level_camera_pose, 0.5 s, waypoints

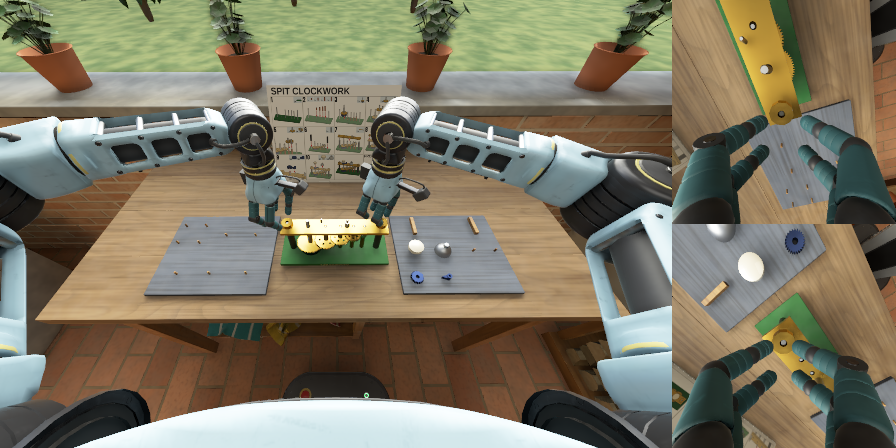R 97 409 347, 0 100 0, -59 0 -81, 18, tips 19 -18 129, 19 16 129, -19 16 129, -19 -16 129. L -142 407 340, 0 100 0, -31 0 -95, 33, tips 19 24 131, 19 -25 131, -19 -24 131, -19 24 131. Base. Head 0 52. Camera 549, 0 79 61, 100 0 0
R524602337500600500441500419018t500500500i500500500m500500500r500500500 L465602335500600500469500405033t500500500i500500500m500500500r500500500 B500500500 E500500

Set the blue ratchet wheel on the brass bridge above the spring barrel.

R542602319500600500479500402024t500498502i500504502m500504502r500496502 L431589327500600500494500400033
